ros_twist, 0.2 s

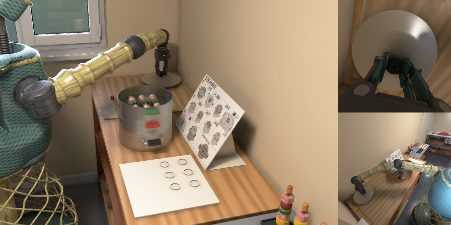R 1006 -3 80, 0 0 -100, -90 44 0, 35. Base. Camera -609 -1531 927, 66 60 -45, 68 -73 3

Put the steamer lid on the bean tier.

twist: {linear: {x: -0.078, y: -0.059, z: 0.194}, angular: {x: -0.01, y: 0.01, z: -0.09}}
gripper: {position: 0.026}
cmd_vel: {linear: {x: 0.000, y: 0.000}, angular: {z: 0.00}}
